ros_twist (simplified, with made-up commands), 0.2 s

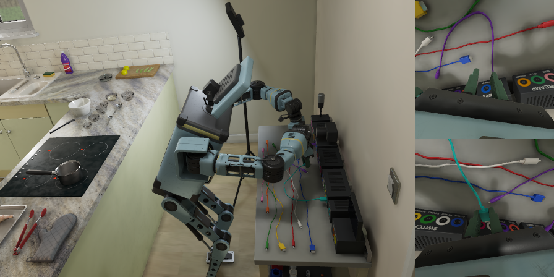R 566 7 80, 15 7 -99, -42 91 0, 19. L 547 227 89, 15 -8 -99, 49 87 1, 27. Base. Camera 412 -1521 1239, -19 83 -53, 98 14 -13

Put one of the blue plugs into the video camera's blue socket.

right_twist: {linear: {x: 0.017, y: -0.271, z: -0.001}, angular: {x: 0.03, y: -0.09, z: -0.39}}
right_gripper: {position: 0.000}
left_twist: {linear: {x: -0.005, y: -0.045, z: -0.005}, angular: {x: -0.03, y: -0.10, z: 1.39}}
left_gripper: {position: 0.027}
cmd_vel: {linear: {x: 0.000, y: 0.000}, angular: {z: 0.00}}
